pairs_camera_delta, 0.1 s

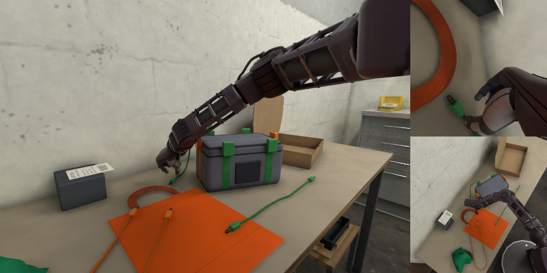R -115 120 692, 18 74 65, -93 -9 36, 17, tips 12 19 104, 13 59 105, 6 37 62, -8 33 56, -18 33 50. Base. Camera 314, 1 -97 -22

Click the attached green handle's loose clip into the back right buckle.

position x=+3 y=+19 z=+4 rotation rx=+0.0 ry=-4.4 rz=-1.0 grip=-1 thumb thumb_x=+0 thumb_y=+0 thumb_z=+0 index index_x=+0 index_y=+0 index_z=+0 middle middle_x=+0 middle_y=+0 middle_z=+0 ring ring_x=+0 ring_y=+0 ring_z=+0 little little_x=+0 little_y=+0 little_z=+0 | base forward=+0 left=+0 turn_left=+0.0
